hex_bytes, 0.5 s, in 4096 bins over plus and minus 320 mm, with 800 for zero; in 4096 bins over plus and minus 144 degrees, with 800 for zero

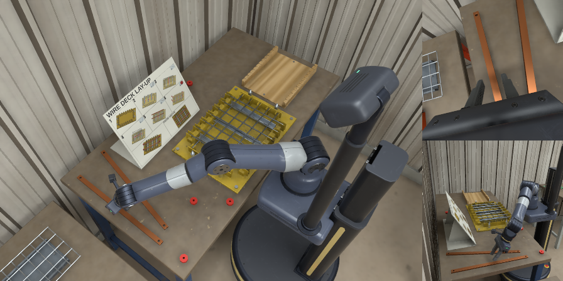R -370 1320 642, -39 87 31, 61 0 79, 40. Base. Camera 2220, 0 81 58, 100 0 0

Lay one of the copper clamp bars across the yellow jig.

7917E48D3800800800A2E800800800
